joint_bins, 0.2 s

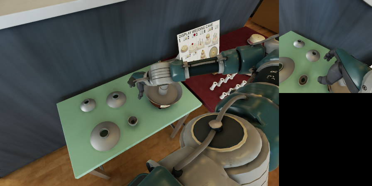R joints 56 92 -84 131 35 -46 83, 417 -298 258, 5 19 -98, 97 -26 0, 65, tips 15 6 125, 24 86 126, 7 86 125, -10 40 66, -21 39 60. Torso joints 811. Base. Head -41 54. Camera 107 -54 783, 44 -38 -81, -65 -76 0

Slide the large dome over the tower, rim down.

120 104 125 133 99 110 163 172 128 128 128 128 128 128 128 128 128 128 128 128 128 128 128 128 128 128 128 128 128
